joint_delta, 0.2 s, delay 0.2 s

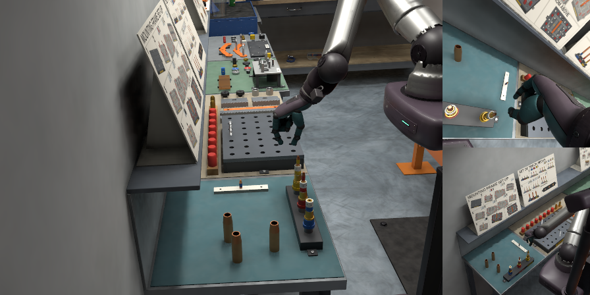R joints 72 59 64 139 48 -54 -71, 407 -82 181, -1 0 -100, 93 -36 0, 11, tips 15 28 124, 15 65 126, 6 44 70, -10 41 62, -22 40 55. Torso joints 877. Base. Camera 651 1075 753, -5 -89 -45, -100 8 -6

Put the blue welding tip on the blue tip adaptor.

R482585388318411717307499t500500500i500500499m500500504r500500504l500499505 B500500500
